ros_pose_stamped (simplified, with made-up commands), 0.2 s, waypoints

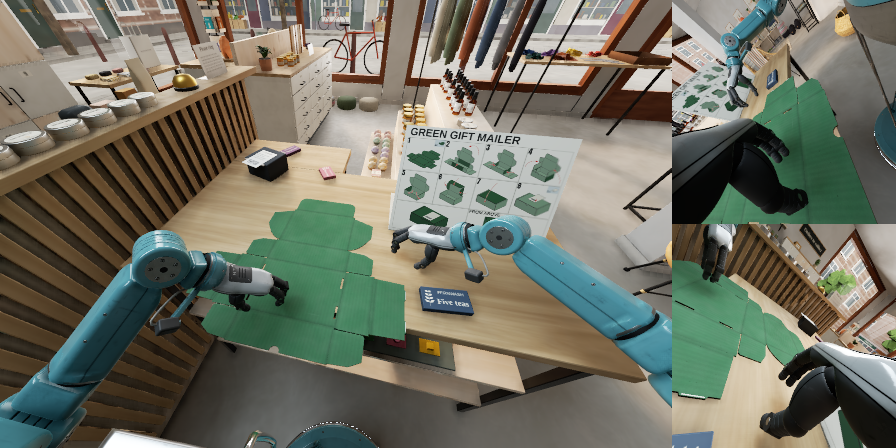R 539 -122 855, 7 22 -97, 53 82 22, 52, tips 15 13 124, 21 80 126, 4 81 125. L 364 202 858, 5 4 -100, -40 92 2, 52, tips 15 -13 124, 21 -80 125, 4 -80 125. Base. Head 8 45. Camera 164 11 1326, 70 10 -71, 14 -99 0
right_pose: {position: {x: 0.5393, y: -0.1225, z: 0.8549}, orientation: {x: 0.277, y: 0.954, z: 0.116, w: 0.001}}
right_gripper: {position: 0.0520}
right_thumb: {thumb_x: 0.0153, thumb_y: 0.0135, thumb_z: 0.1245}
right_index: {index_x: 0.0210, index_y: 0.0803, index_z: 0.1257}
right_middle: {middle_x: 0.0045, middle_y: 0.0806, middle_z: 0.1250}
left_pose: {position: {x: 0.3641, y: 0.2019, z: 0.8577}, orientation: {x: -0.201, y: 0.979, z: 0.016, w: 0.030}}
left_gripper: {position: 0.0518}
left_thumb: {thumb_x: 0.0151, thumb_y: -0.0133, thumb_z: 0.1243}
left_index: {index_x: 0.0208, index_y: -0.0800, index_z: 0.1251}
left_middle: {middle_x: 0.0043, middle_y: -0.0801, middle_z: 0.1251}
base: {forward: 0.0000, left: 0.0000, turn_left: 0.000}
head: {pan: 0.139, tilt: 0.784}

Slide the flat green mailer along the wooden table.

right_pose: {position: {x: 0.5511, y: -0.1330, z: 0.8541}, orientation: {x: 0.198, y: 0.969, z: 0.146, w: 0.007}}
right_gripper: {position: 0.0516}
right_thumb: {thumb_x: 0.0154, thumb_y: 0.0134, thumb_z: 0.1245}
right_index: {index_x: 0.0209, index_y: 0.0805, index_z: 0.1257}
right_middle: {middle_x: 0.0045, middle_y: 0.0807, middle_z: 0.1249}
left_pose: {position: {x: 0.3467, y: 0.1840, z: 0.8567}, orientation: {x: -0.124, y: 0.992, z: 0.009, w: 0.035}}
left_gripper: {position: 0.0514}
left_thumb: {thumb_x: 0.0153, thumb_y: -0.0129, thumb_z: 0.1242}
left_index: {index_x: 0.0216, index_y: -0.0792, index_z: 0.1250}
left_middle: {middle_x: 0.0042, middle_y: -0.0801, middle_z: 0.1253}
base: {forward: 0.0000, left: -0.0001, turn_left: 0.000}
